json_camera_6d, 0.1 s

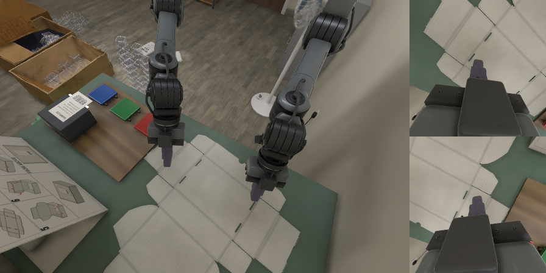R -111 73 566, -9 86 51, -100 -7 -5, 0. L 142 165 536, -13 79 60, -98 -18 3, 0. Base. Camera 1457, 8 -52 -85
{"right": {"position": [-0.111, 0.073, 0.566], "rotation": [0.013, 0.510, -0.860, -0.996, -0.068, -0.055], "gripper": 0.000}, "left": {"position": [0.142, 0.165, 0.536], "rotation": [-0.129, 0.584, -0.801, -0.983, -0.182, 0.026], "gripper": 0.000}, "base": [0.000, 0.000, 0.000]}

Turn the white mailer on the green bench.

{"right": {"position": [-0.113, 0.084, 0.584], "rotation": [0.013, 0.511, -0.860, -0.996, -0.068, -0.055], "gripper": 0.000}, "left": {"position": [0.140, 0.176, 0.554], "rotation": [-0.129, 0.584, -0.801, -0.983, -0.182, 0.026], "gripper": 0.000}, "base": [0.000, 0.000, 0.000]}
